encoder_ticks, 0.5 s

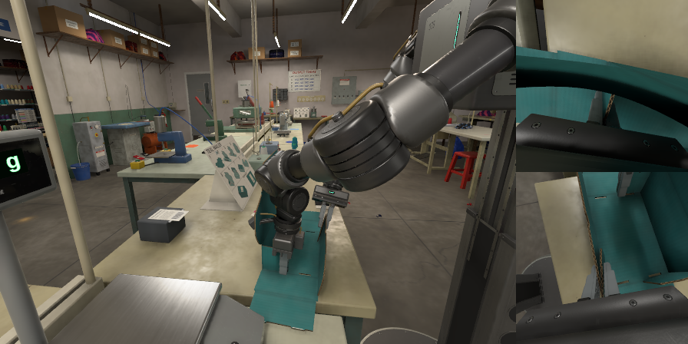R joints 30 26 -74 101 -36 -39 28, 380 -14 52, 20 52 -83, 98 -6 20, 9. L joints 53 22 -87 74 -64 -31 129, 487 179 16, 6 -1 -100, -7 -100 0, 2. Torso joints 917. Base. Camera 418 744 454, 22 -93 -28, -98 -22 -3
2391,2343,1202,3192,1637,1601,2372,9,2647,2299,1057,2887,1319,1691,3517,2,917,0,0,2048

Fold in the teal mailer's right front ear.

2395,2346,1204,3195,1625,1605,2378,44,2644,2286,1054,2849,1321,1713,3498,0,916,0,0,2048
